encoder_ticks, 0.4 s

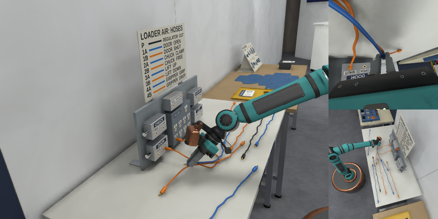R joints -34 0 114 32 26 -43, 621 445 68, 42 57 -71, -80 60 0, 14. Camera 63 1135 650, 66 -66 -36, -73 -68 -8
1658,2048,3351,2414,2342,1555,14

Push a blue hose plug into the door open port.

1625,2087,3305,1956,2291,2163,0
